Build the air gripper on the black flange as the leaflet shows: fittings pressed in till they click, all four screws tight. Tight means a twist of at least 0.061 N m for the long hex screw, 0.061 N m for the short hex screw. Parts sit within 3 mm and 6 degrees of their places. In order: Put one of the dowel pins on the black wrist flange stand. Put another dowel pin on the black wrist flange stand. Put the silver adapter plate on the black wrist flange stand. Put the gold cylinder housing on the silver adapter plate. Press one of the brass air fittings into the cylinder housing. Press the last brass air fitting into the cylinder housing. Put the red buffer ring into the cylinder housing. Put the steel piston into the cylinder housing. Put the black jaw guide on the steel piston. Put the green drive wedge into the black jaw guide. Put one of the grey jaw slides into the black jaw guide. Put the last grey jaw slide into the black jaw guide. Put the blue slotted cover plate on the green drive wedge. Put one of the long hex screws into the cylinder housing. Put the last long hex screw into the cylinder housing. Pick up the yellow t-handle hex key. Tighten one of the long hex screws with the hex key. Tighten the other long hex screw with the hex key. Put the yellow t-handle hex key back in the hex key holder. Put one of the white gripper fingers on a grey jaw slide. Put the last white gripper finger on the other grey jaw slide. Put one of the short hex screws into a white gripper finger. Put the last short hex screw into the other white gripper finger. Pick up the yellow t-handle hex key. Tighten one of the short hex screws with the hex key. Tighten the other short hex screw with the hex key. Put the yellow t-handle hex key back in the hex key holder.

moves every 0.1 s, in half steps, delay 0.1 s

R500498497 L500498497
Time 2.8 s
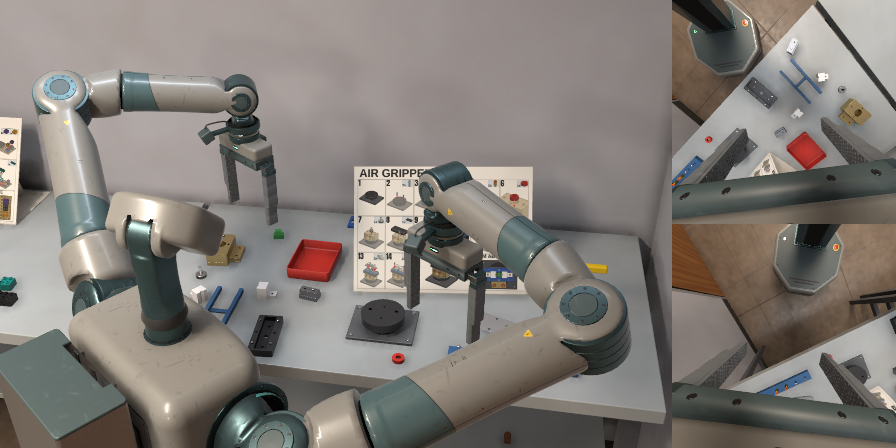C532 R537727532500600500434500575128e573671456 L447726633500600500434500576128e364649612

R500496497 L500494497
R500490497e500492503 L500488497e506490502
R500478497e502482501 L500478497e506478502
R500466497e502470501 L498464496e506466502
R498454496e502458501 L498454496e506454502
R498444496e500448503 L498442496e506446502
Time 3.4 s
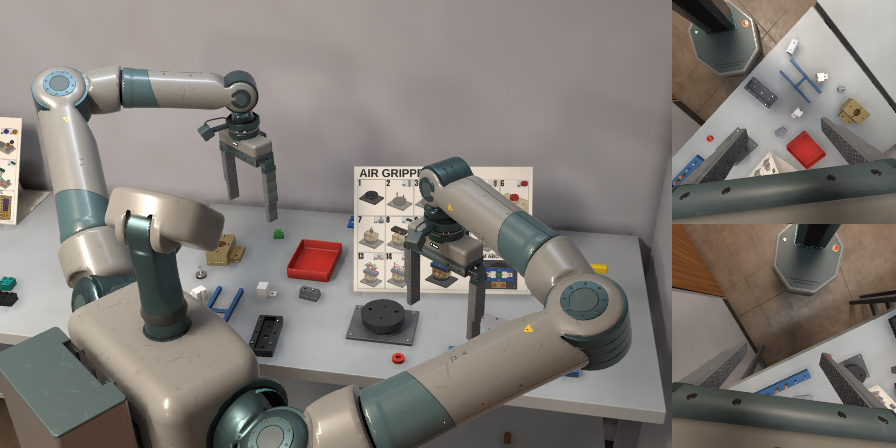C532 R537723532500600500434500575128e573666456 L447721633500600500434500576128e364645612

R498432496e499440502 L500432497e507438501
R500428497e499438502 L501428496e507436498
R500432497e499442502 L501430496e507438498
R500440497e500446503 L500438497e507444501
R500444497e500448503 L500442497e506444502
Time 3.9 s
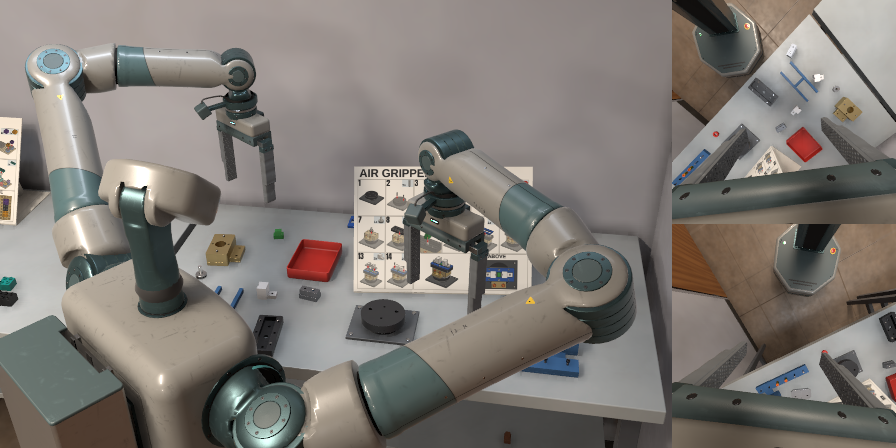C532 R537711532500600500434500576128e573654456 L447709633500600500434500576128e364633612

R500442497e500446503 L500442497e506444502
R500444497e502448501 L500444497e506444502
R500444497e502448501 L498444496e506444502
R501444496e502448501 L498442496e506444502
R501444496e502448501 L498442496e506444502
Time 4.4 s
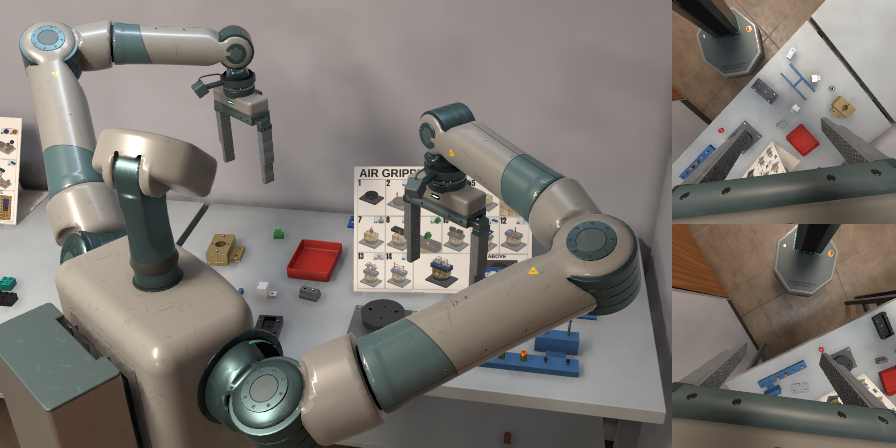C532 R537700532500600500434500575128e573643456 L447699633500600500434500576128e364622612

R501442496e502446501 L500440497e506442502
R498440496e500444503 L501440496e506440502
R498438496e500442503 L501438496e507440501
R498442496e500446503 L501442496e506442502
R500442497e500446503 L498442496e506442502
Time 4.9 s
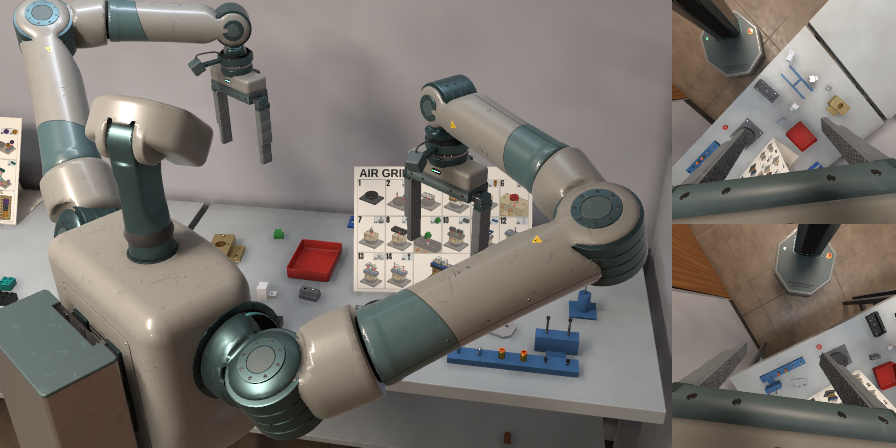C532 R537687532500600500434500575128e573632456 L447686633500600500434500576128e364611612

R500444497e500446503 L498442496e506442502
R500440497e500444503 L500440497e506442502
R500440497e500444503 L500438497e506442502
R500440497e502446501 L500440497e506442502
R500442497e502446501 L498442496e506442502
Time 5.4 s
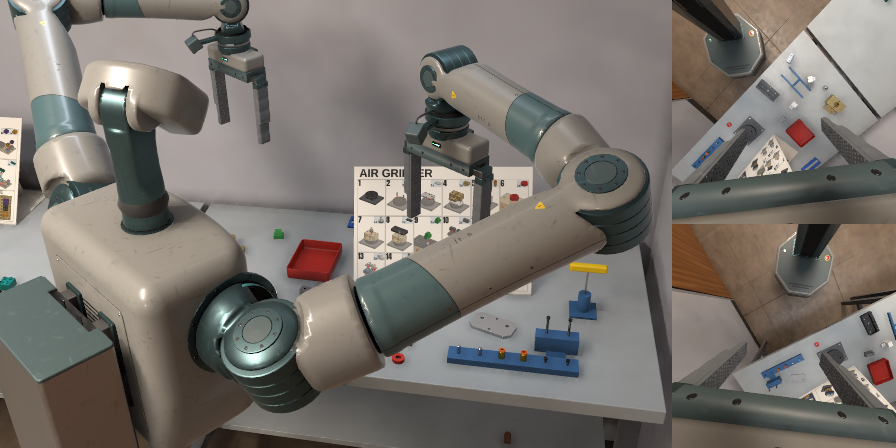C532 R537677532500600500434500575128e573621456 L447676633500600500434500576128e364600612

R499442494e502446501 L498442496e506442502
R499446494e502446501 L501444496e508442503
R499452494e503450502 L501450496e506444505
R500462497e503460502 L501460496e508454506
R500474497e503474502 L498474496e508470503
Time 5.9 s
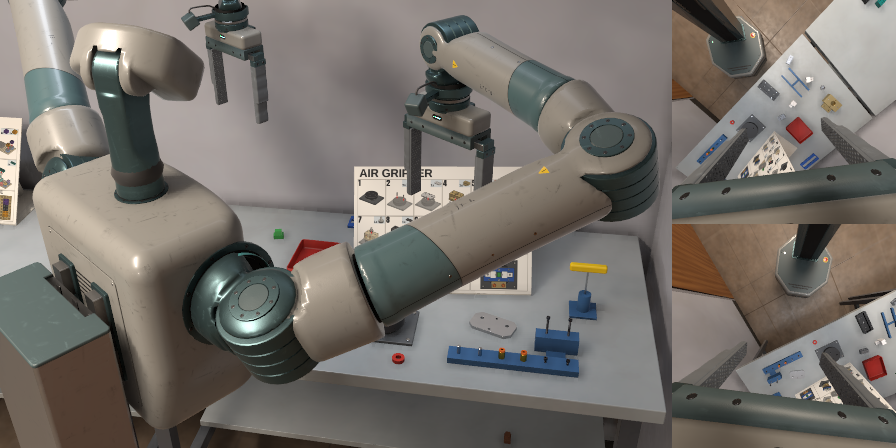C532 R537666532500600500434500575128e573610456 L447665633500600500434500576128e364589612

hold
L500492497
hold
hold
hold
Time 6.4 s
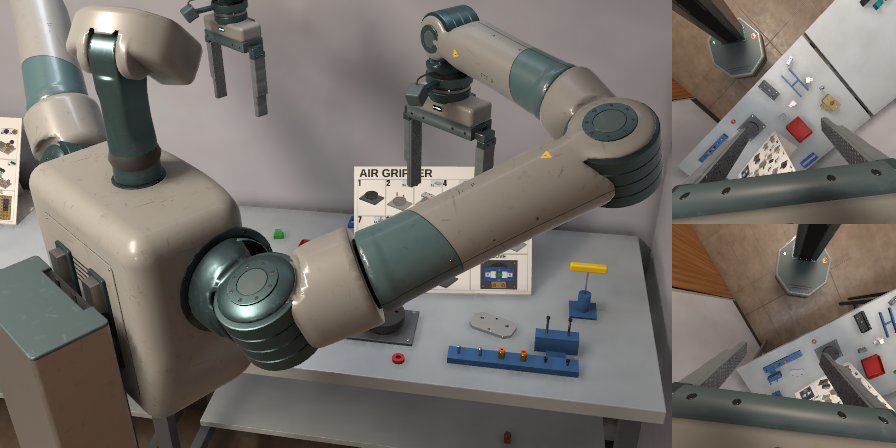C532 R537665532500600500434500575128e573608456 L447663633500600500434500576128e364587612

hold
B502500502
B508501508
B517502518
B526503529
B534505538
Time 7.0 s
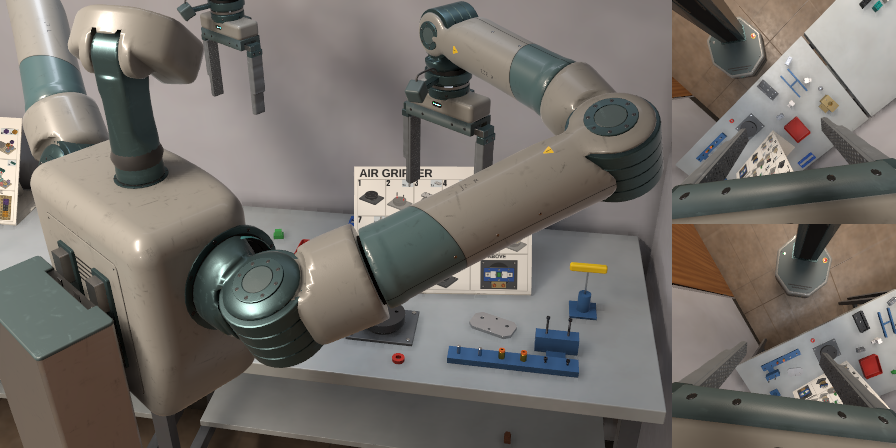C532 R538664539500600500432500573128e578609468 L444662636500600500432500573128e362587614

B541506545
B546507551
B549507555
B550508556
R495496493 B550508555
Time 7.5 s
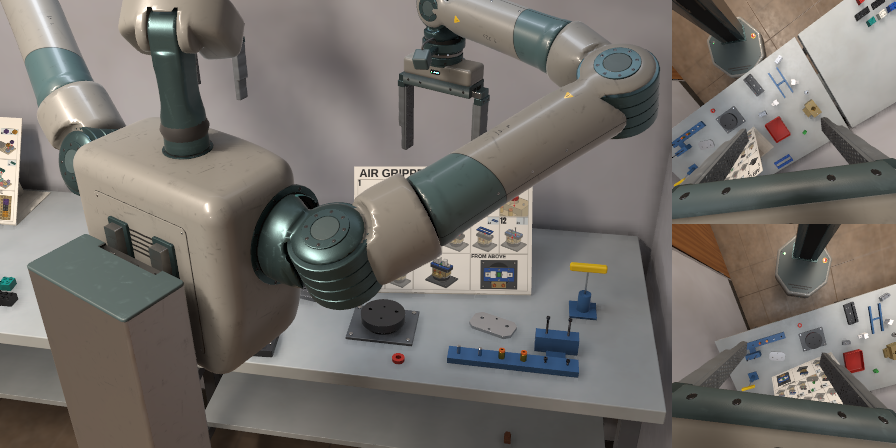C532 R539665578500600500420500560128e591608517 L429663658500600500420500560128e351587619

B547507552
B543506548
B537505541
B529504533
B520503523
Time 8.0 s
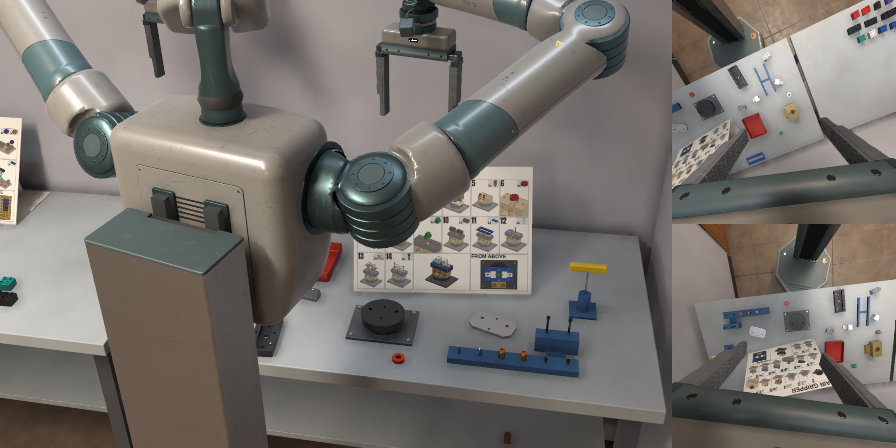C532 R532665618500600499410500544128e595608561 L409664675500600500410500544128e341587622

B511502513
hold
hold
hold
hold
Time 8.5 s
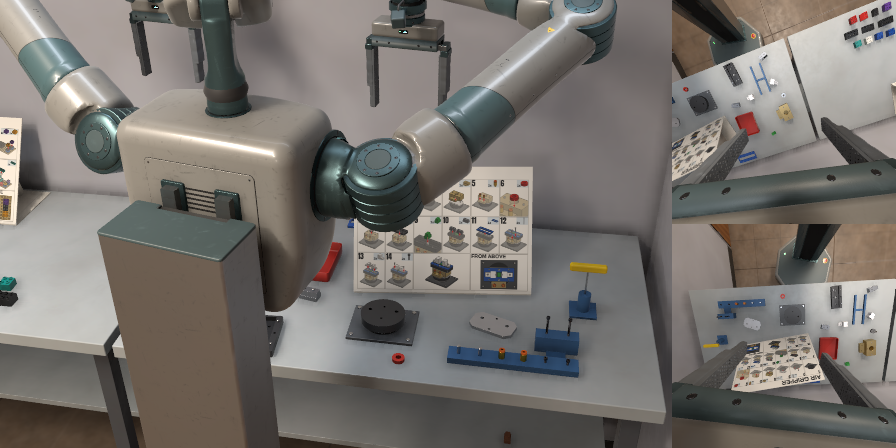C532 R530664621500600500409500542128e594608567 L406663675500600500409500542128e339587623

hold
hold
hold
hold
hold
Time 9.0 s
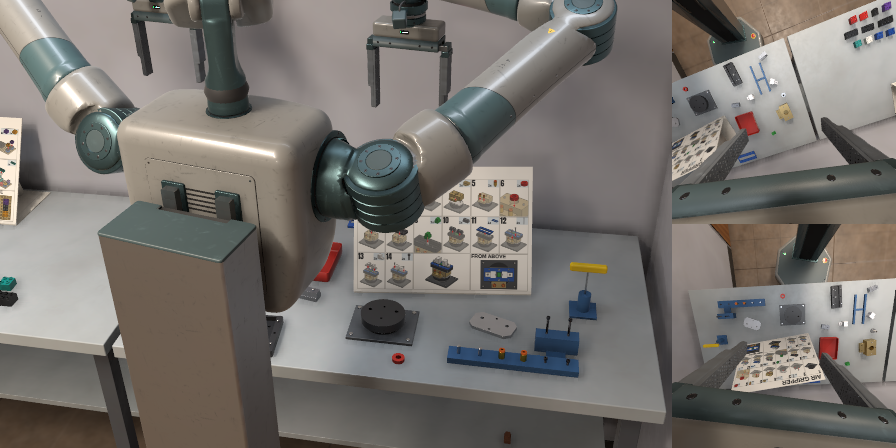C532 R530665622500600499409500542128e594608567 L406663677500600500409500542128e339587623

hold
hold
hold
hold
hold
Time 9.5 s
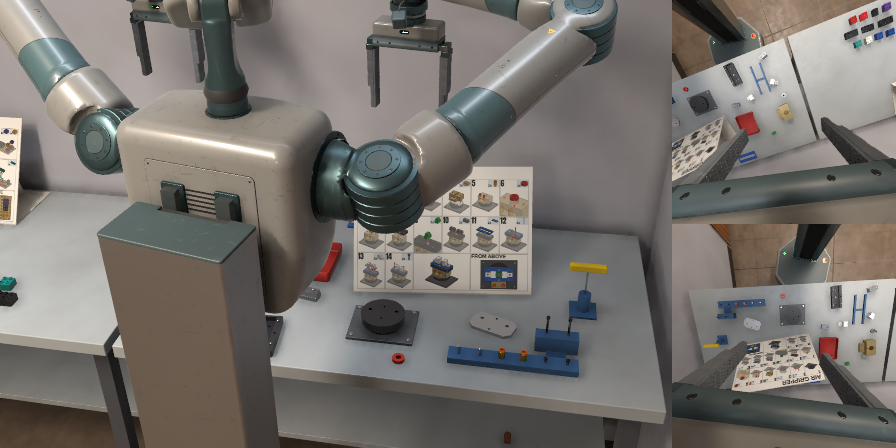C532 R530665621500600500409500542128e594608567 L406663676500600500409500542128e339587623

L498498496
L492498497500498500500
L486498499501496498500
L475500503503492500500
L463502504503490500500e481508488
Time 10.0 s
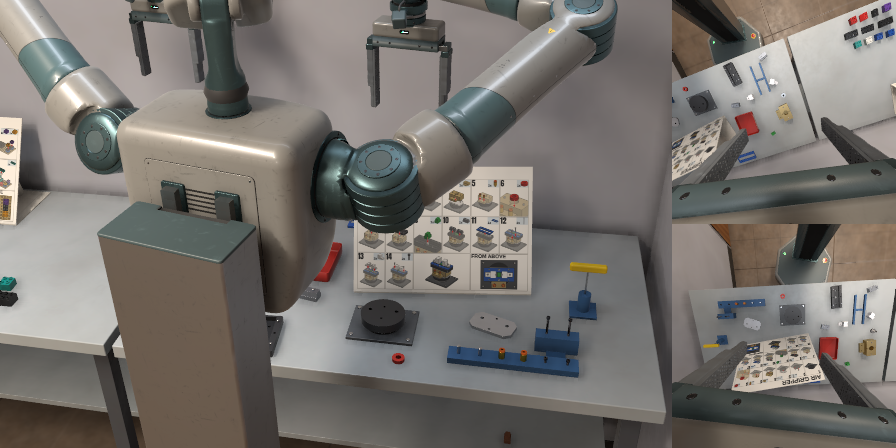C532 R530665621500600500409500542128e594608567 L405663676501600500409500541128e338588622

L452506506503486500500e477510484
L444508507503484500500e471514479
L434510506504480498500e465520477
L427514506504478498500e460526473
L422520505502476497500e454532471
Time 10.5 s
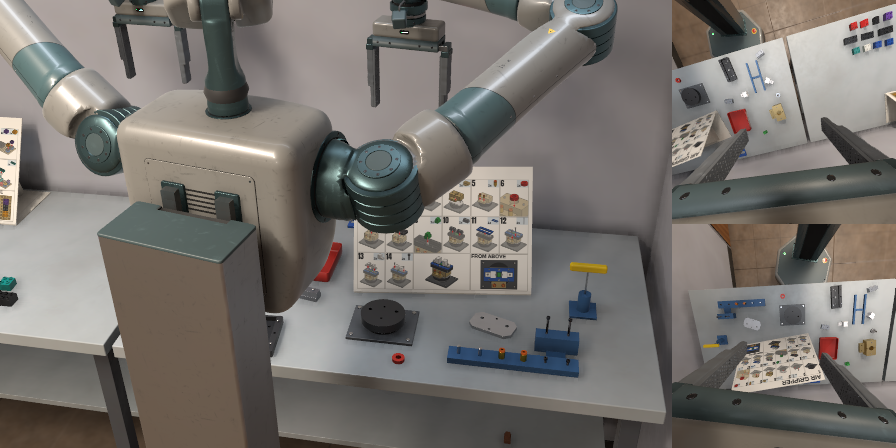C532 R530665621500600500409500542128e594608567 L394665679501600502405501531128e330592617

L418528504502476497500e451540472
L415536502502474497500e450546470
L414544499501474496500e450552470
L416554497499472494500e450558470
L421562494499474494500
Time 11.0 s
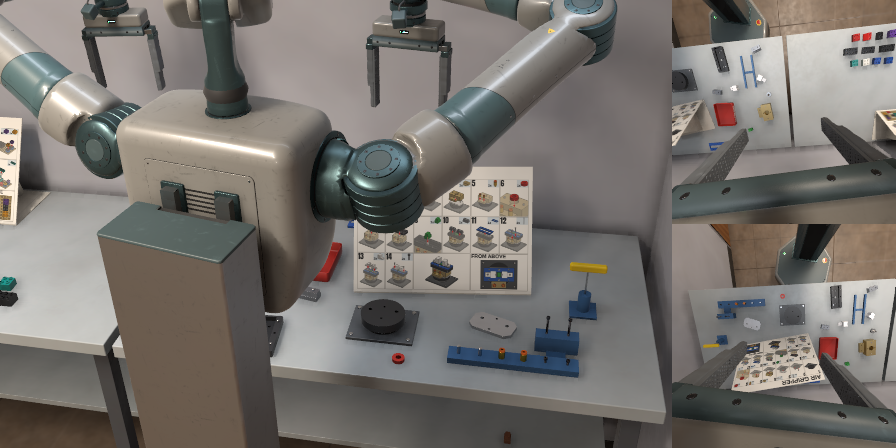C532 R530665621500600500409500542128e594608567 L378672680504600504401504514128e319602610

L425572492497474495500
L435580489497476495500
L447588489495476493500e465586490
L461596487495478493500e469590494
L476602489492482494500e474596500
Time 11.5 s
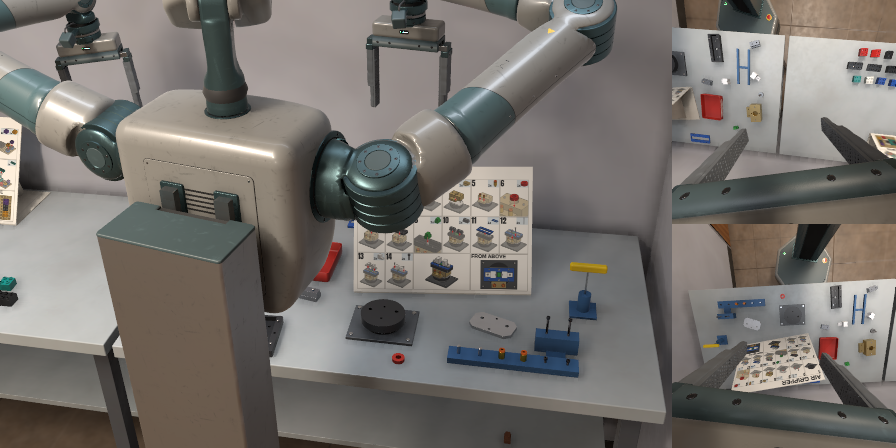C532 R530665621500600500409500542128e594608567 L364687679509600503400509497128e310618606

L491606488492484494500e481604508
L506608489492488494500e488612516
L522610492492490494500e496614525
L537608496491494495500e506614535
L551606500492498497500e517610544
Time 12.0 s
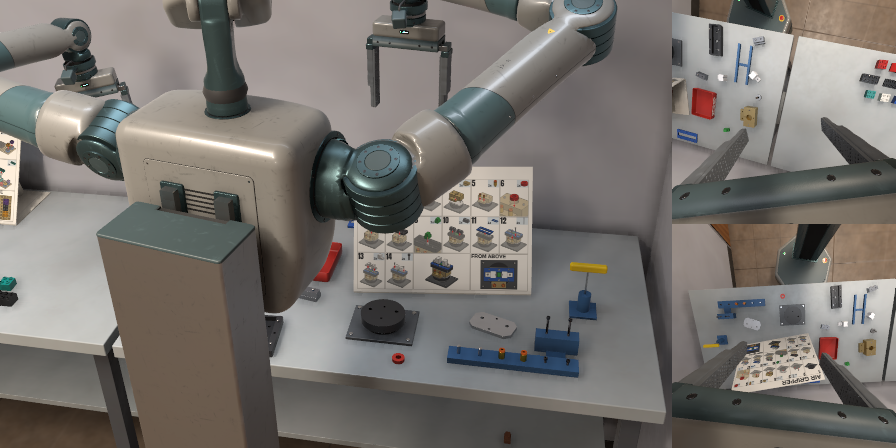C532 R530664621500600500409500542128e594608567 L364711678515599498402514485128e308638608

L562600503492502497500e524604550
L570594505494504498500e532594553
L578586508496508499500e538584555
L584578510499510502500e546574562
L588570511500512503500e550564562
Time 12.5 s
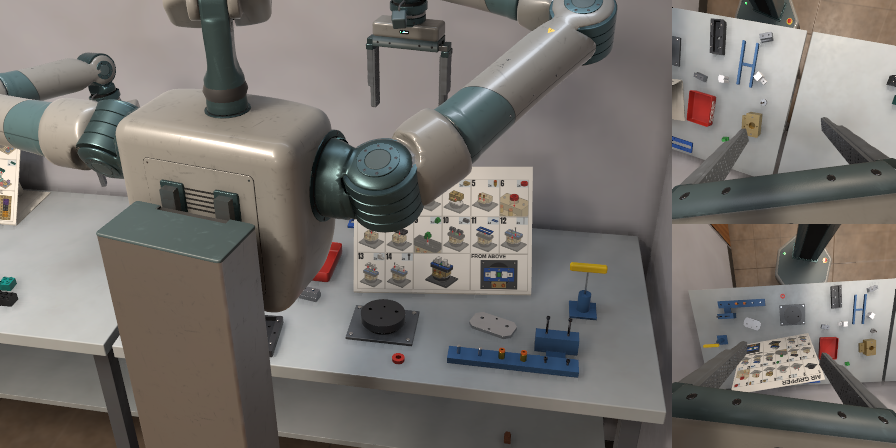C532 R530665621500600500409500542128e594608567 L375729679516598493402515487128e313656618

L590560512500512503500e556552567
L588552514502514504500e561542568
L587544515503514505500e562534567
L583536514505516507500e563526565
L577528515507516508500e561518561
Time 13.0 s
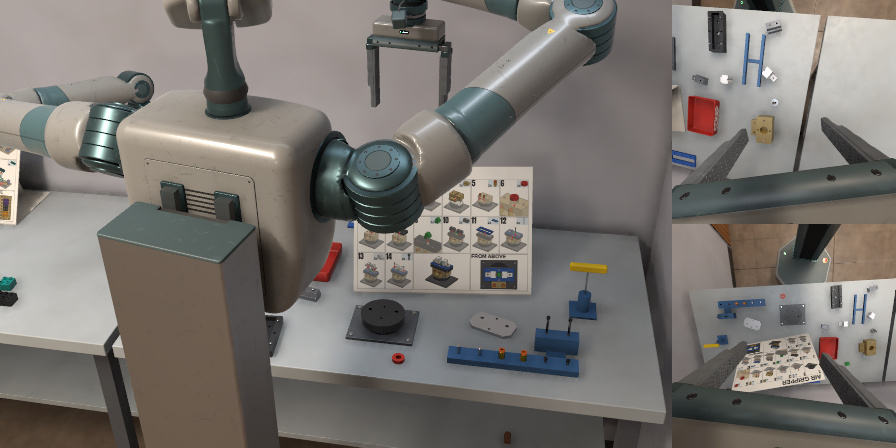C532 R530664621500600500409500542128e594608567 L393740682513599492401512496128e324664630

L572522516507514508500e559514557
L566516516508514509500e559508554
L559512516508512509500e556504549
L553506517508512509500e552496547
L546504513507512508500e547496540
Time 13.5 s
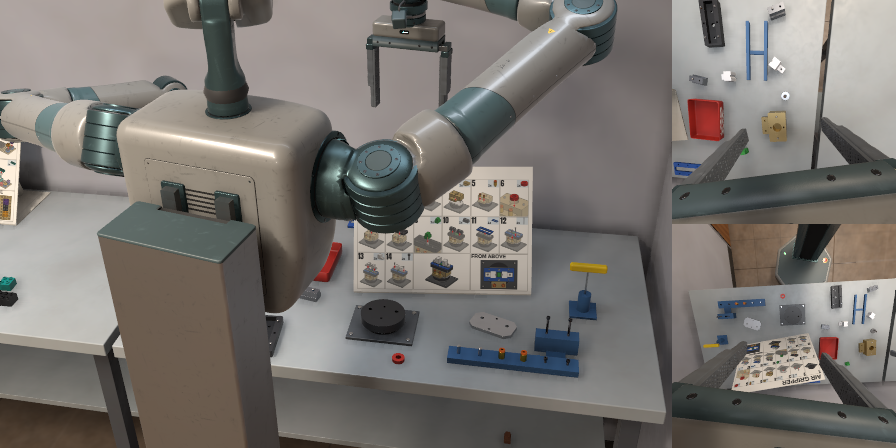C532 R530664621500600500409500542128e594608567 L407745686505600496400506507128e335665640

L539500513507510508500e541494535
L534500509505508507500e538496530
L527498508506506505500e530494524
L521496506505506504500
L513498503
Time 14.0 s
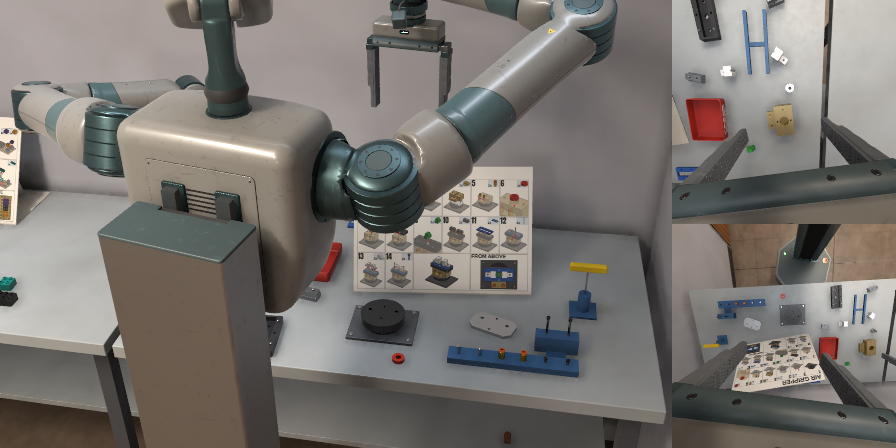C532 R530664621500600500409500542128e594608567 L413746689501600499401501512128e341664645

hold
L506498499
hold
L501496498502500501500
hold
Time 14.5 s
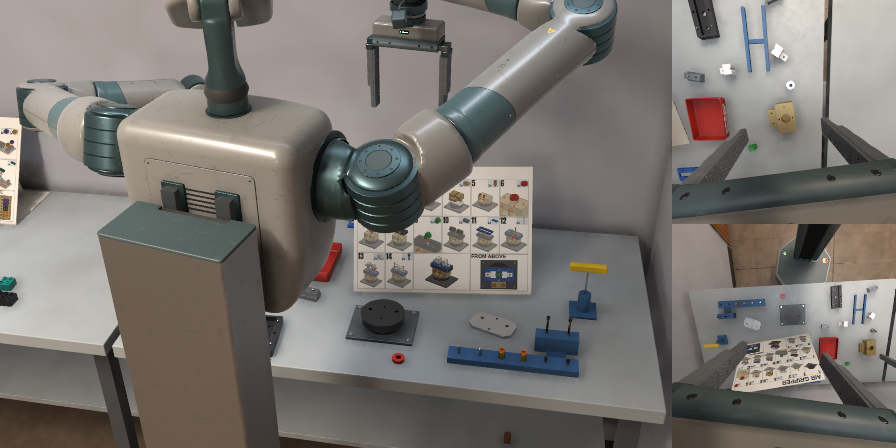C532 R530665621500600500409500542128e594608567 L414746689500600500401500514128e342664646

hold
L501498496
R503506492500500500460 L501508498500500500460
R506522489500500500460 L502526501500500500460
R512552481502500501460 L501558508500500500460
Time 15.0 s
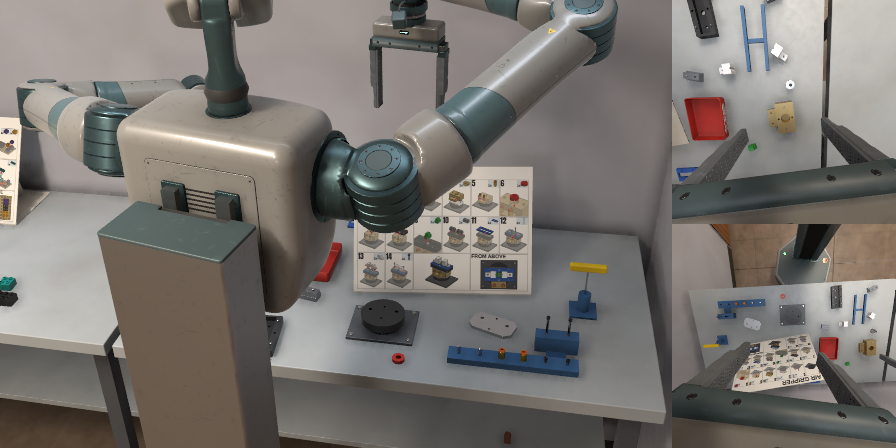C532 R530666621500600500409500542088e595609567 L414747689500600500401500514098e342664646

R519584472502502501460 L503596515500500500482
R527610463500502500460e539564477 L504624521e541554512
R529626457500502500480e540570475 L507640523e547560514
R529632454e541576471 L503630522
R527634453500502500500e538580471 L502608517
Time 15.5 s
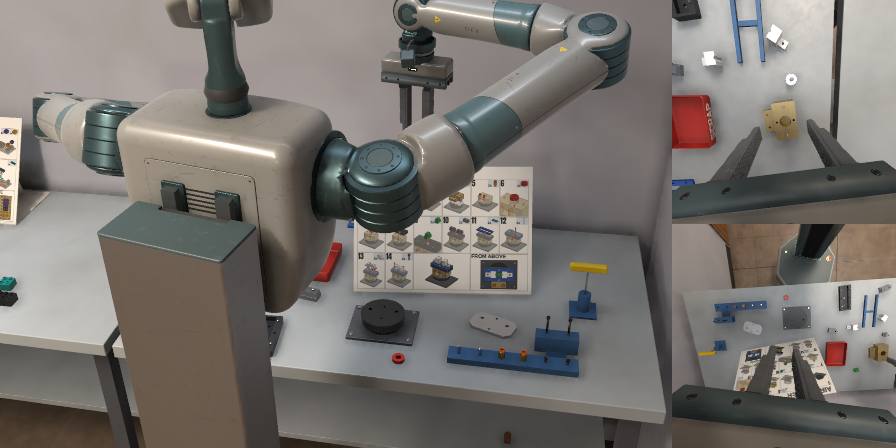C532 R535686615500600500410500543028e602620562 L415770694500600499401500514080e349674648

R527634453e538582469 L501572511
R528634451e534584466 L499540504
R530636452500502500500e529582467
R530636452
R529636454 L501498498
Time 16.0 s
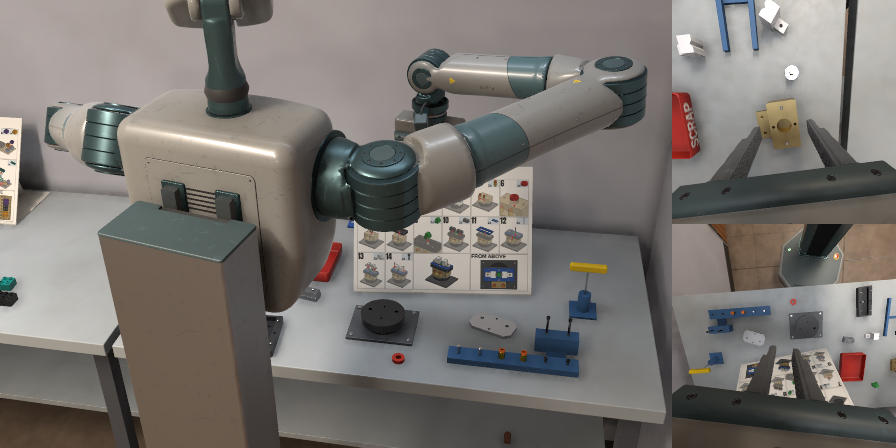C532 R540713606500600500410500544028e608636556 L415780695500600500401500514080e352678648

R529634454500502500500
R529636454
R529636454e517576460
R529636454503502500500
R529634454503502500500
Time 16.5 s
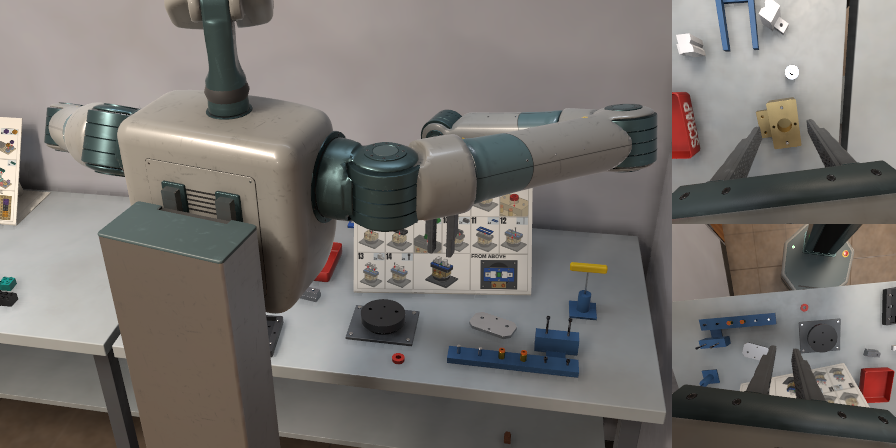C532 R546741598500600500411500545028e612653548 L415779696500600500401500514080e352678648

R529634454
R529634454500502500500
R529634454
R528634455500502500500e498564468
R525618459
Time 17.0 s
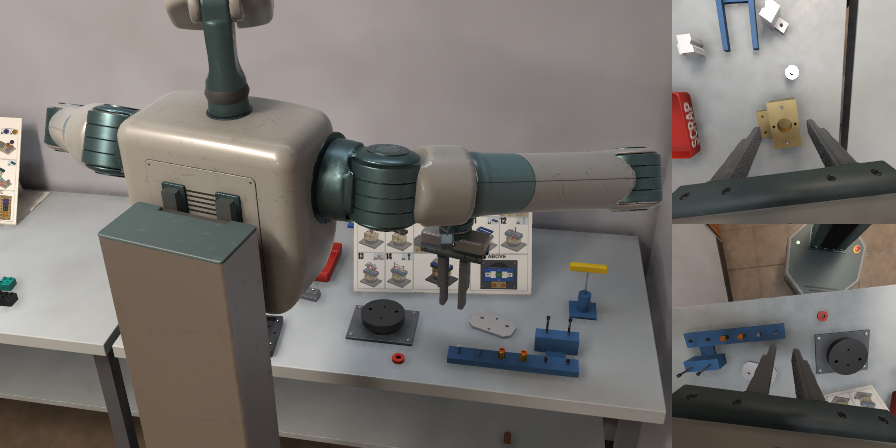C532 R552767590500600499411500546028e612667540 L415779696500600500401500514080e352678648

R520594468
R514562476501502498500
R507534488
hold
hold
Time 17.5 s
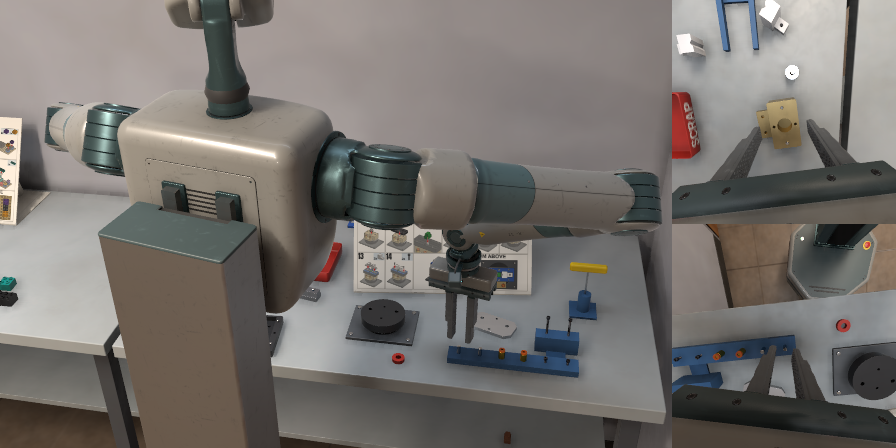C532 R554781585500600500412500547028e612673537 L415779695500600500401500514080e352678648

R500500497
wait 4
R500496497 L501496496
hold
hold
R500498497 L500496497
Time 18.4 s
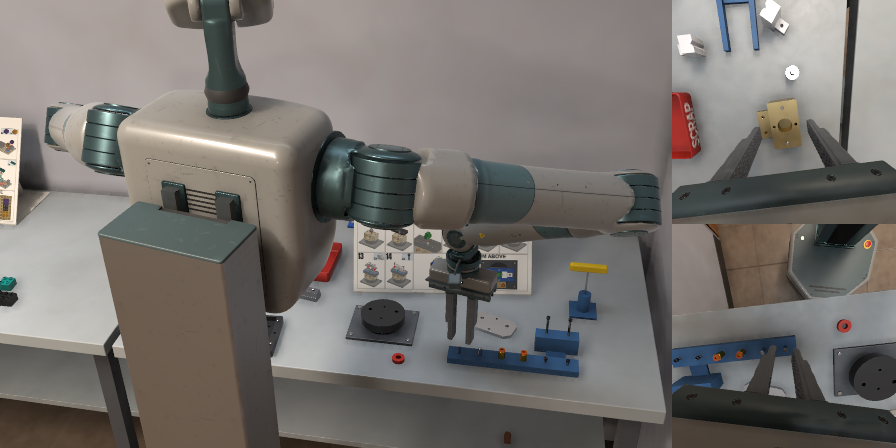C532 R554780585500600500412500547028e612673537 L415779695500600500401500514080e352678648

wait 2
R498506499502500501500
R498514499
R497528500
R497536500
R497536500
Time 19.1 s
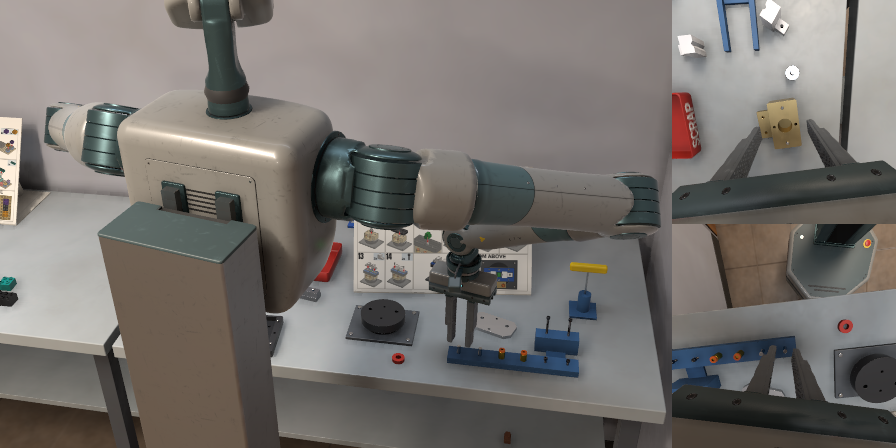C532 R554784585500600500412500547028e611675537 L415779695500600500401500514080e352678648

R498530499
R498518499
hold
hold
R500500497500500500472
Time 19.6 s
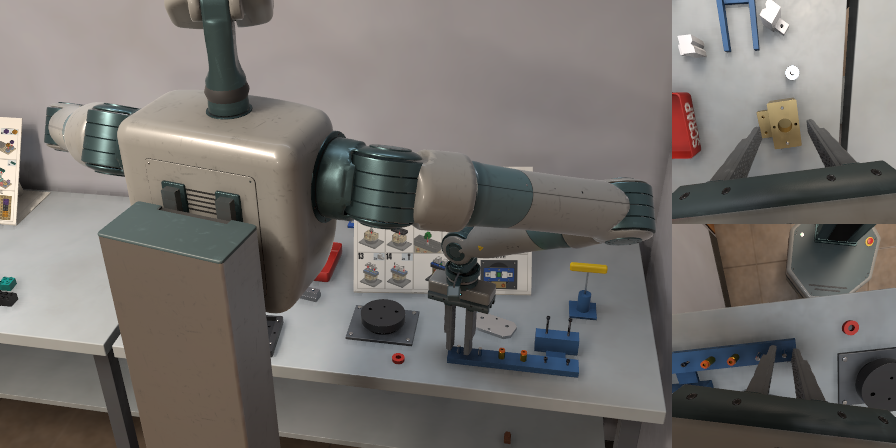C532 R554788586500600500412500547028e610678538 L415779695500600500401500514080e352678648

hold
hold
hold
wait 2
R501494498
R501486498
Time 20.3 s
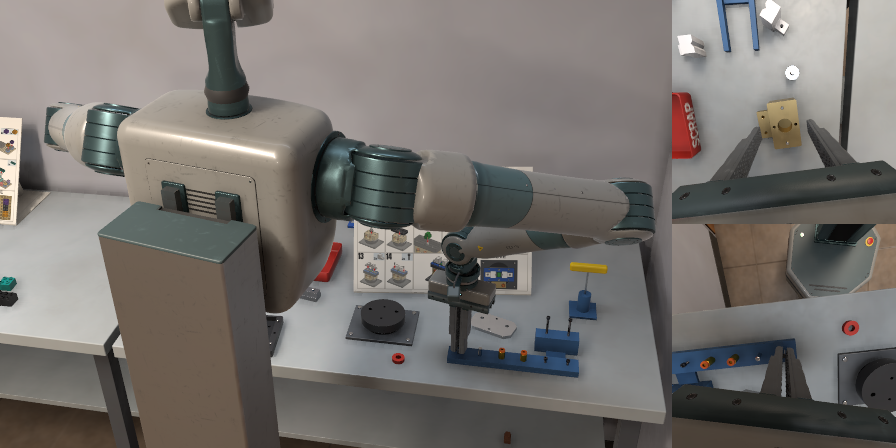C532 R554788586500600500412500547006e610678538 L415779695500600500401500514080e352678648

R501474498
R497464500
R479454517
R459448536
R433452562e472492587
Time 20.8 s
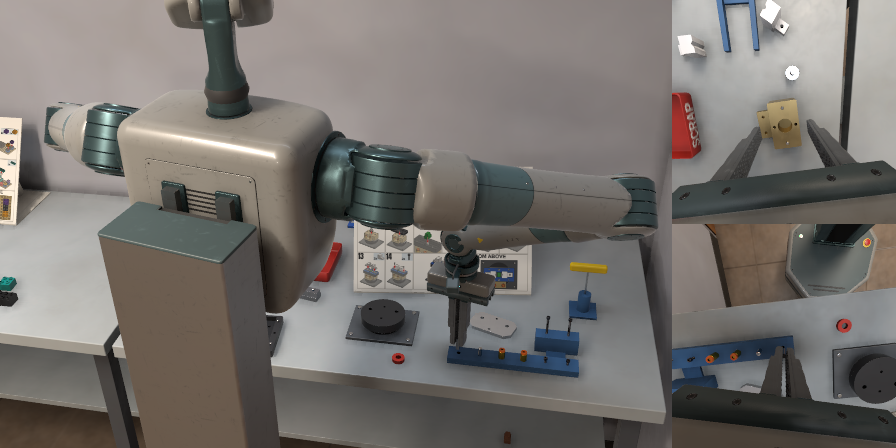C532 R552781588500600501412500547006e610675539 L415779695500600500401500514080e352678648

R414460580
R403470591
R397474595
R397474595
R402478588
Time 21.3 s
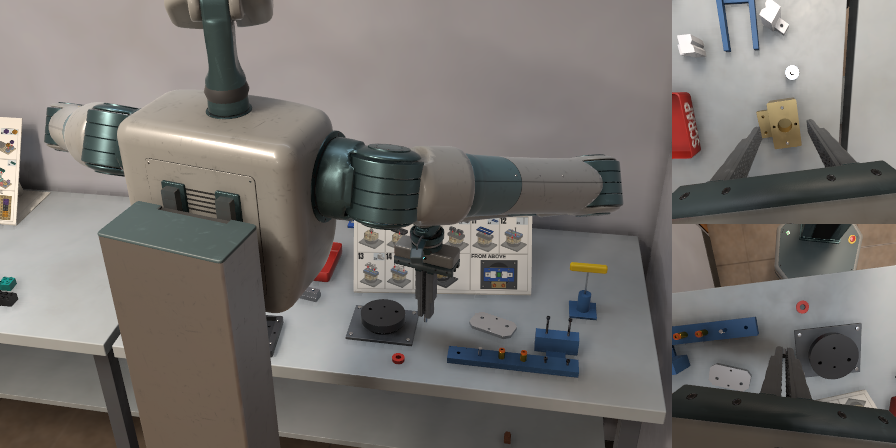C532 R534775605500600500412500547006e600677562 L415779695500600500401500514080e352678648

R423494569
R448512543
R473516522
hold
hold
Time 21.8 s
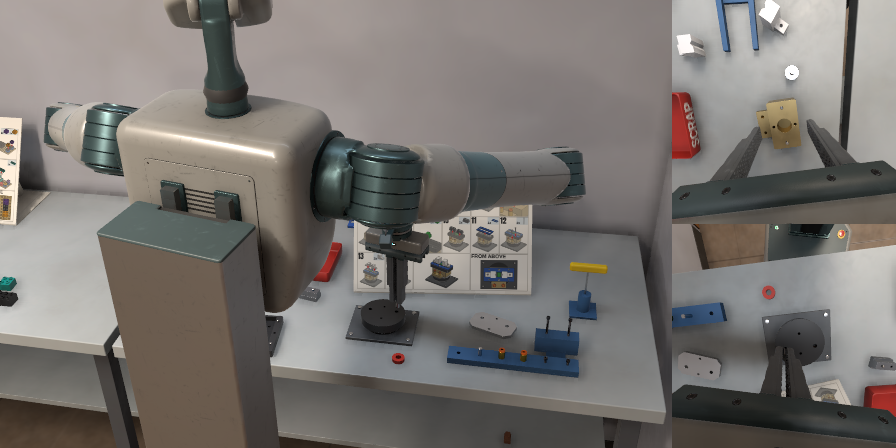C532 R523776615500600500412500547006e591679573 L415779695500600500401500514080e352678648

hold
hold
R500508500
R500518500
R500522500
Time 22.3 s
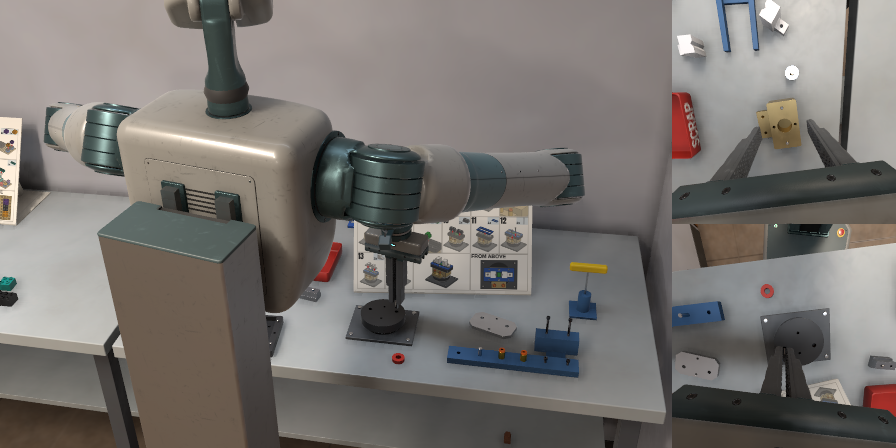C532 R523777615500600500412500547006e591680573 L415779695500600500401500514080e352678648

R500520497
R500512497
hold
hold
hold
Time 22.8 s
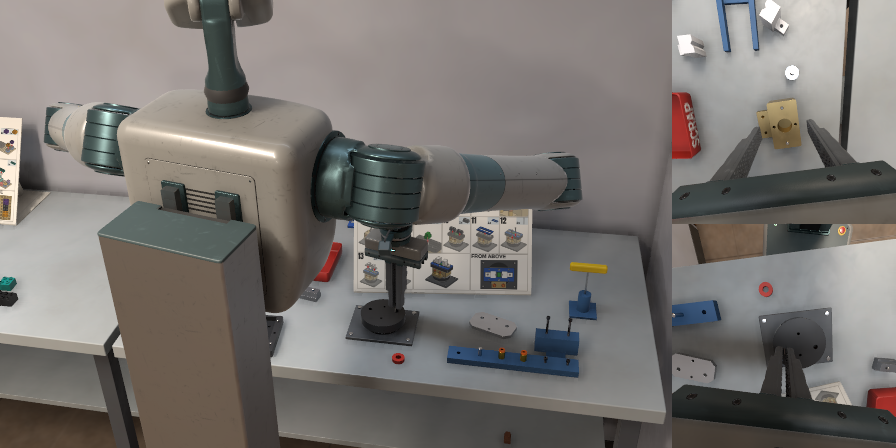C532 R523780615500600500412500547006e590682573 L415779695500600500401500514080e352678648

hold
R500504497
R500510497
R500512497
R500510497500500500516
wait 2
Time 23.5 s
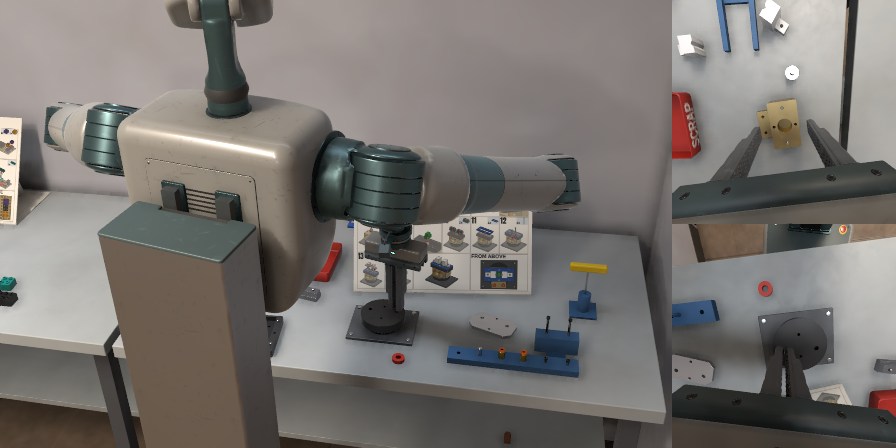C532 R523782615500600500412500547022e590683573 L415779695500600500401500514080e352678648

hold
R502496497
R502482497
R505468494
R525460479e528466484
R551462458
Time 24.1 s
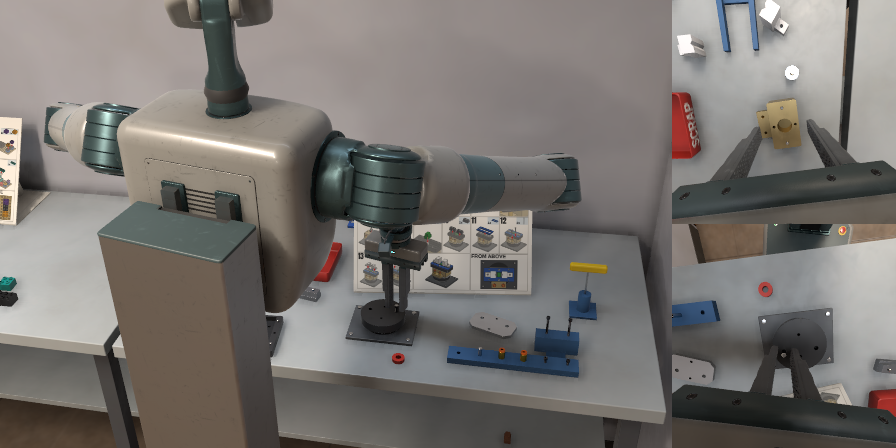C532 R523779615500600500412500547022e591681572 L415779695500600500401500514080e352678648

R578478440
R594496426500500500506
R602508420
R604512417
R605514415
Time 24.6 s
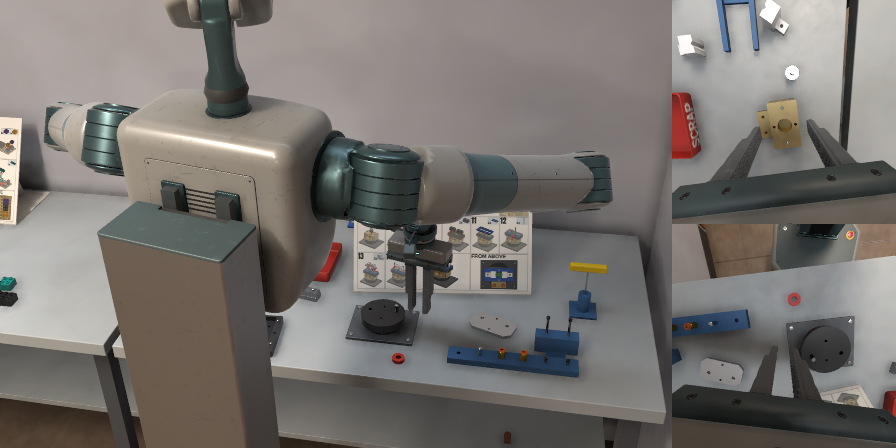C532 R539777603500600501412500547022e604676555 L415779695500600500401500514080e352678648

R604514417
R603514418
R598512424e539472399
R581510436
R560508453
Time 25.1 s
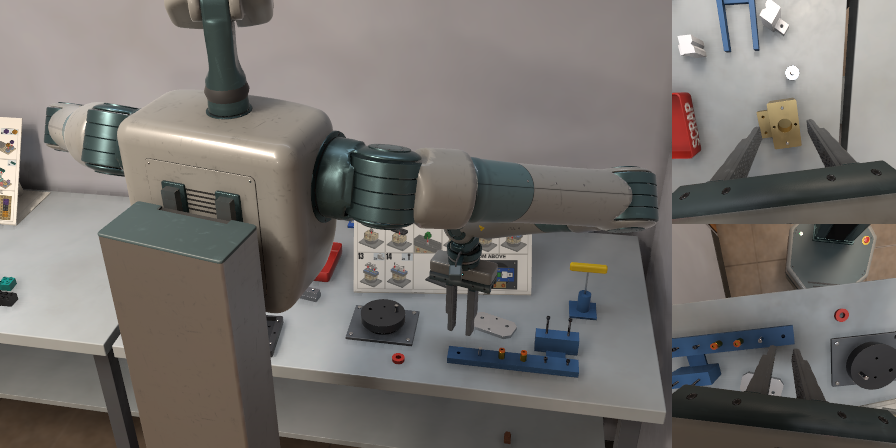C532 R559780588500600501412500547028e613671533 L415779695500600500401500514080e352678648

R535504472
L498498499
hold
R501498496
hold
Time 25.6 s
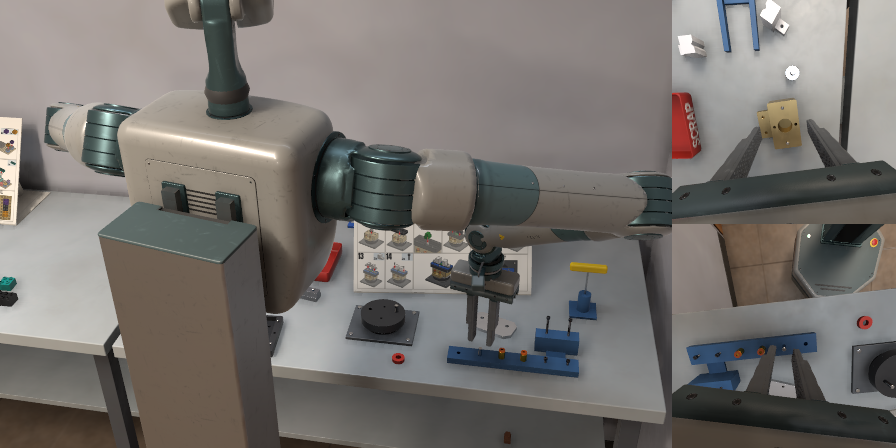C532 R565781583500600500412500547028e615670529 L415779695500600500401500514080e352678648

hold
R500512497
R498528499
R498540499
R498542499
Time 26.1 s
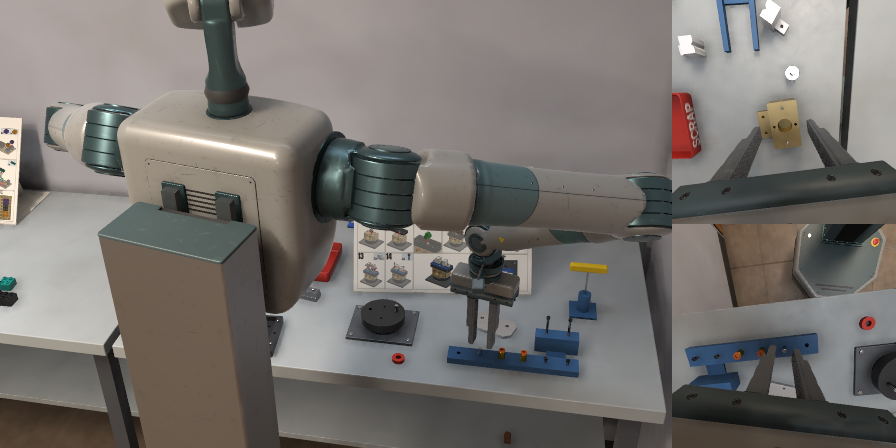C532 R565784583500600500412500547028e614672529 L415779695500600500401500514080e352678648

R500532497
hold
R500506497
R498500499500500500472
hold
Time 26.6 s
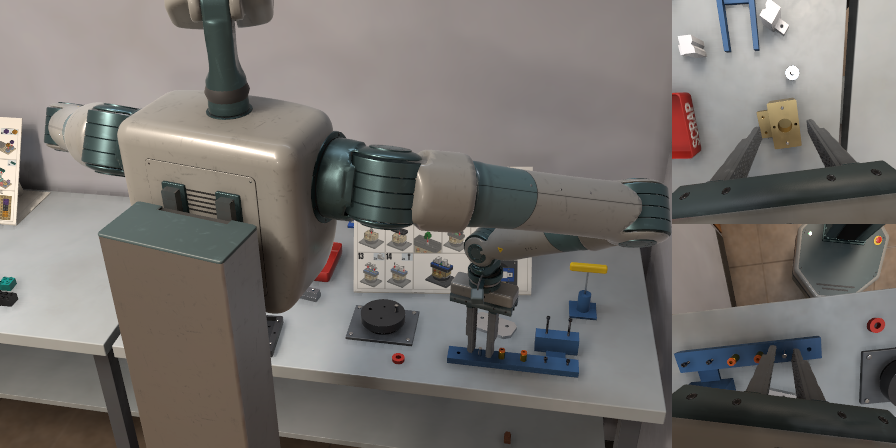C532 R565788583500600500412500547023e613674530 L415779695500600500401500514080e352678648

hold
hold
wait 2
R501492498
R501486498
R501474498
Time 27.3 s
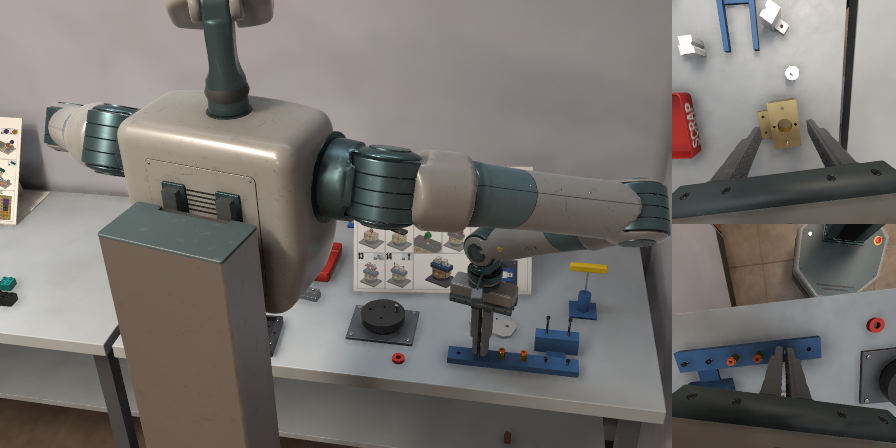C532 R565788583500600500412500547006e613674530 L415779695500600500401500514080e352678648

R497464500
R474452513
R445444531
R414448551e477498587
R391456567e464508614
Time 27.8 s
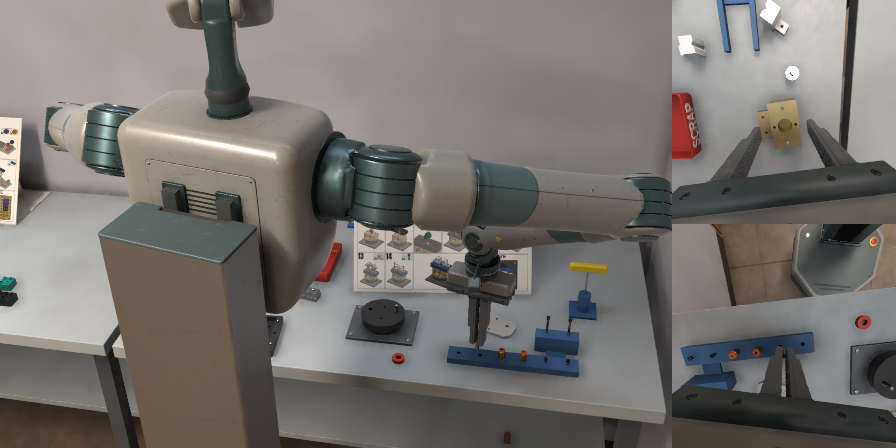C532 R560780586500600500412500547006e613672535 L415779695500600500401500514080e352678648

R378464574e451514630
R372466578e440518634
R370468578e434518632
R370468578e424516631
R370468578
